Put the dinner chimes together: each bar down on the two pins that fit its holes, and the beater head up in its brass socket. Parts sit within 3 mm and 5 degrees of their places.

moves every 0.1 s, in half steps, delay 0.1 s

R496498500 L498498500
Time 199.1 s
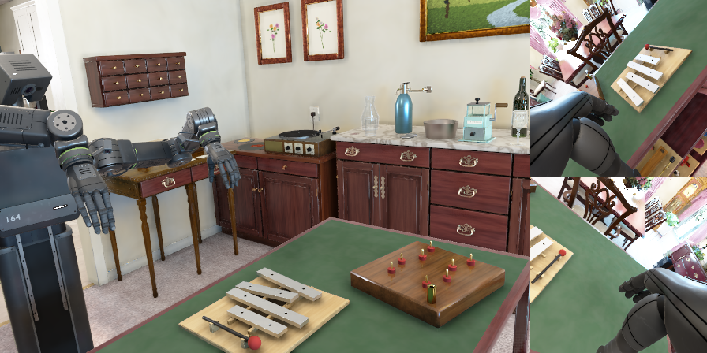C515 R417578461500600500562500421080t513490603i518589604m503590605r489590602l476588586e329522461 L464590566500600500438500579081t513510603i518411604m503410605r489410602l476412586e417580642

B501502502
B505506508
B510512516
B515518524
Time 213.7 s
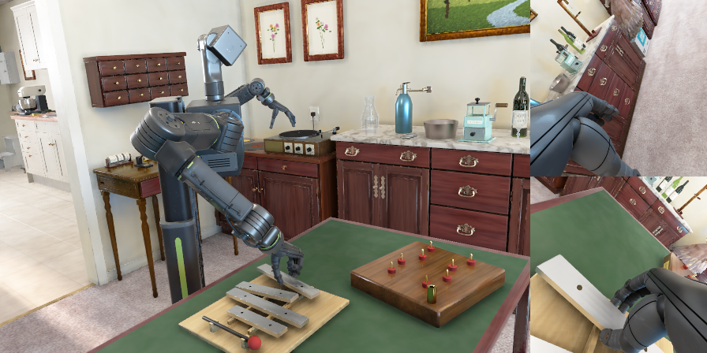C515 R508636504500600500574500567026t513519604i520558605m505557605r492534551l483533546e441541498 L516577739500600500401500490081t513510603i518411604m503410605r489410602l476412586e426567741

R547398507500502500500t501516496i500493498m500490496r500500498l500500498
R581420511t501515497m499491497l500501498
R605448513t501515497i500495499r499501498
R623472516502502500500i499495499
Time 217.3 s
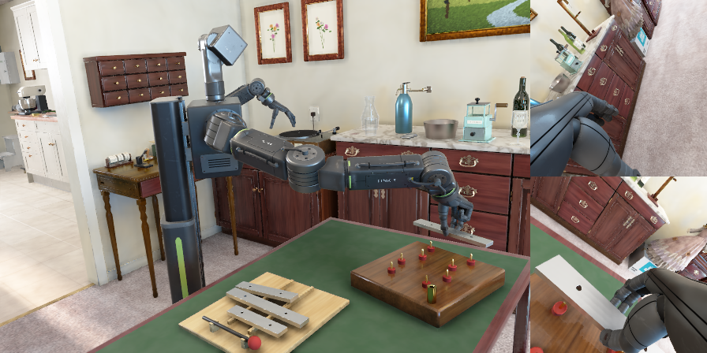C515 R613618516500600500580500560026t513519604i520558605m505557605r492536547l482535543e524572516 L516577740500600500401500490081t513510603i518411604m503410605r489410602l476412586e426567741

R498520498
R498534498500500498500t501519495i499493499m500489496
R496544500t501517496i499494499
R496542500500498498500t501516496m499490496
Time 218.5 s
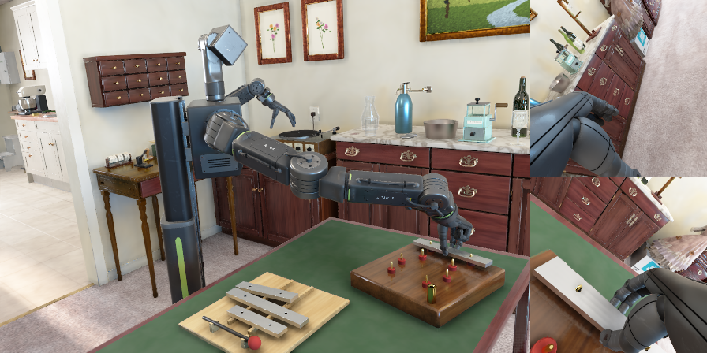C515 R613631516501600500579499561027t512518604i520558605m505557605r492536547l482535543e525577519 L516577740500600500401500490081t513510603i518411604m503410605r489410602l476412586e426567741

Rt502518496i499494499
Rt502517496
hold
R498502500t501509498i500497499m500495498
Rt500499500i500500499m500499500
Ri500501500m500501500
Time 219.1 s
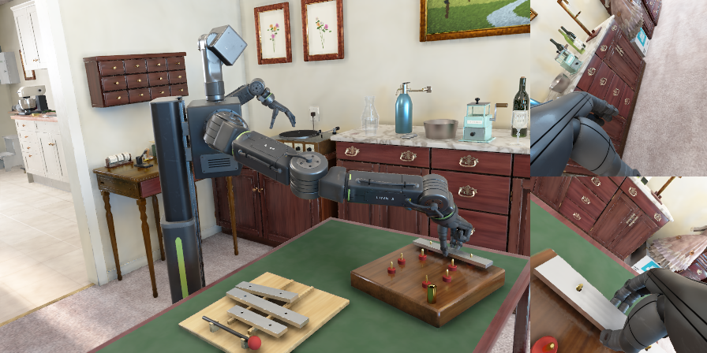C515 R613631516501600500579499561027t512518604i520558605m506558605r492536547l482535543e526577520 L516577740500600500401500490081t513510603i518411604m503410605r489410602l476412586e426567741

Rt500499500i500502500m500502500
Rt500498500i500502500m500502500
Rt500497500i500503500m500503500
Rt500496500i500505500m500505500r500500502l500500502
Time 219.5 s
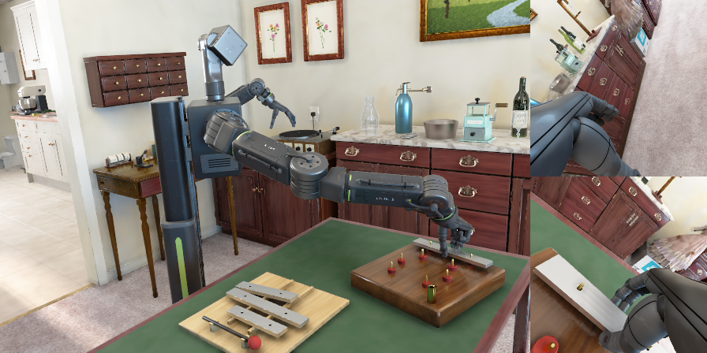C515 R613632516501600500579499561033t512515605i520561605m506561605r492536547l482535543e526577520 L516577740500600500401500490081t513510603i518411604m503410605r489410602l476412586e426567741

Rt500498500i500504500r500499503l500499503
Ri500502500r500497504l500498505
Rr500499505l500499503
R498490500l500500503
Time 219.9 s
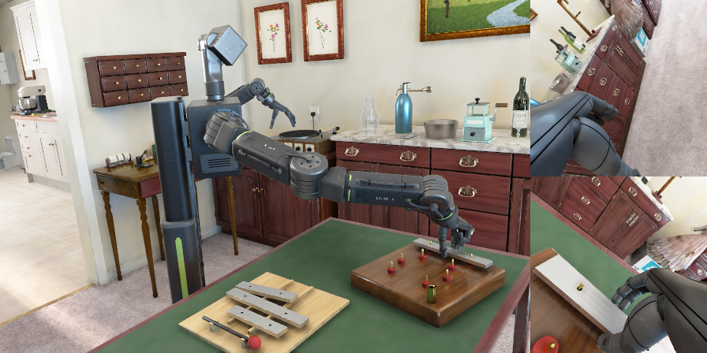C515 R613632516501600500579499561039t512513605i520565605m506565605r492534552l482533547e526577520 L516577740500600500401500490081t513510603i518411604m503410605r489410602l476412586e426567741

R498472500t501501500r500501503
R486452497r500500502
R463434492500500498500l501500501
R429438487500498498500
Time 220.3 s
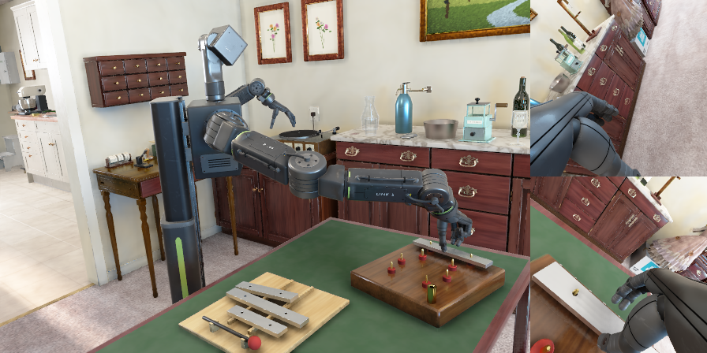C515 R612625516502600499579499561038t513514605i520565605m506565605r492534555l482533549e522576515 L516578740500600500401500490081t513510603i518411604m503410605r489410602l476412586e426567741

R397456481500496498500
R372478476500492498500l500500501e376460406
R362492477500492500500
R360498477500490500500
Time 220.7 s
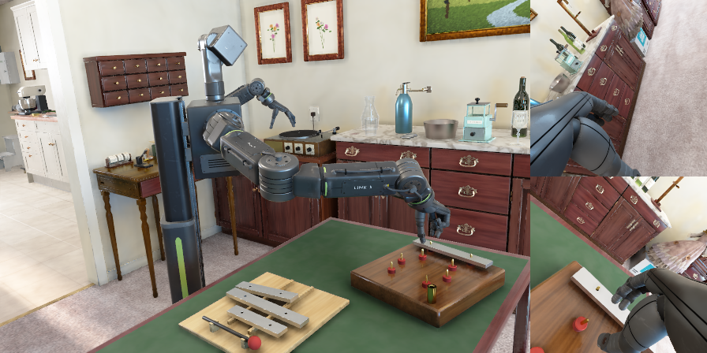C515 R596620513504600498578498563038t513514605i520565605m506565605r492534555l482533550e507572503 L516577739500600500401500490081t513510603i518411604m503410605r489410602l476412586e426567741

R360502479500492500500
R360502477498490500500
R360502477498490500500
R360502475498490500500
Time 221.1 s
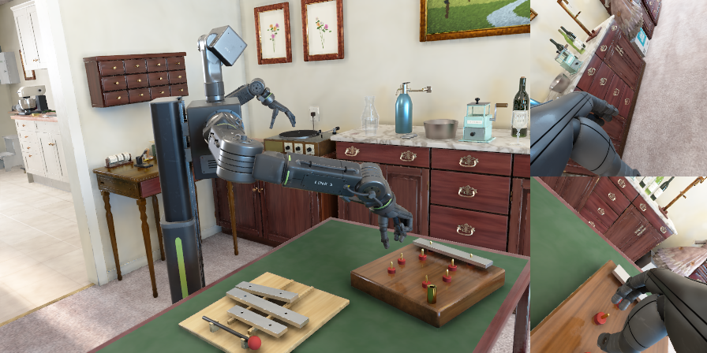C515 R569620509505600497574499568038t513514605i520565605m506565605r492534555l482533550e482553492 L516577739500600500401500490081t513510603i518411604m503410605r489410602l476412586e426567741

R360502475500492500500
R360502473500492500500
R362502473498492500500
R362502473498492500500e399456517
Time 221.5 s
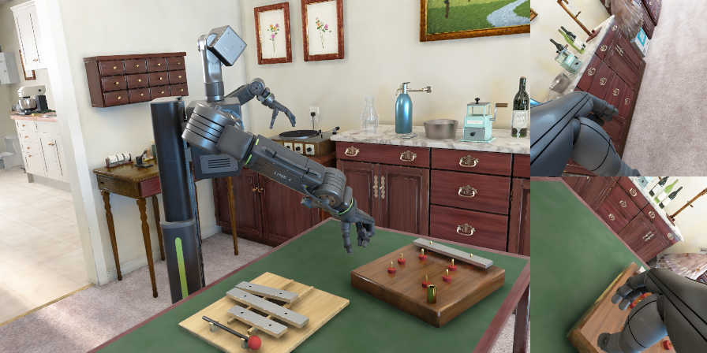C515 R549621505505600496571499571038t513514605i520565605m506565605r492534555l482533550e471540492 L516577740500600500401500490081t513510603i518411604m503410605r489410602l476412586e426567741

R362502473498492500500e387480519
R362502475498492500500e381496524
R362504475498492498500e384494532
R360506475498492500500
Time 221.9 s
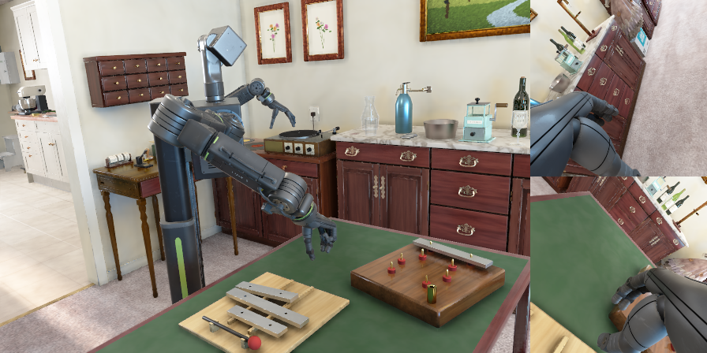C515 R526621501507600495567500574038t513514605i520565605m506565605r492534555l482533550e453535496 L516577739500600500401500490081t513510603i518411604m503410605r489410602l476412586e426567741

R362508475498492500500
R370516477498492500500
R384530480
R413542484500496500500
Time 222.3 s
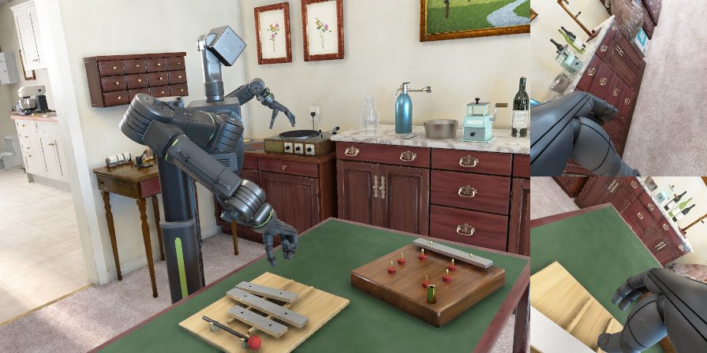C515 R500623497508599494564500577038t513514605i520565605m506565605r492534555l482533550e432535504 L515577740500600500401500490081t513510603i518411604m503410605r489410602l476412586e426567741

R447546489
R478538493
hold
R500510498
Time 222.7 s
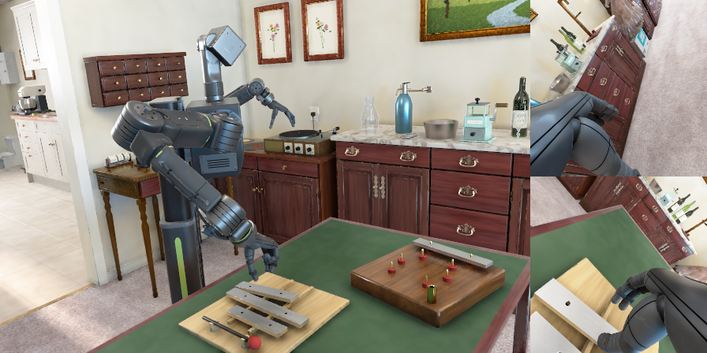C515 R494630496508599494563499578038t513514605i520565605m506565605r492534555l482533550e429538505 L515577739500600500401500490081t513510603i518411604m503410605r489410602l476412586e426567741

hold
hold
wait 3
R504500500
hold
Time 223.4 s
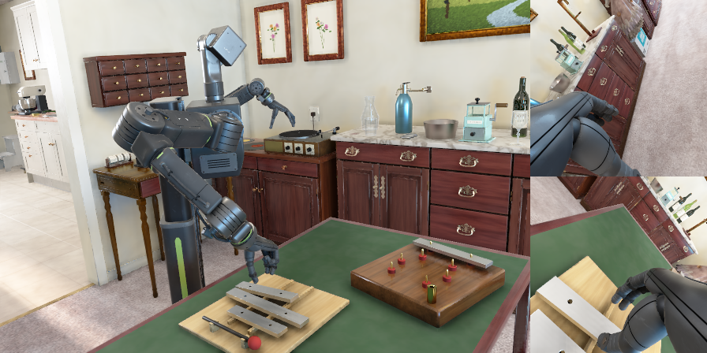C515 R494630496508600494563500578038t513514605i520565605m506565605r492534555l482533550e429538505 L515577740500600500401500490081t513510603i518411604m503410605r489410602l476412586e426567741

hold
hold
hold
R500516502e510502493
R500532502
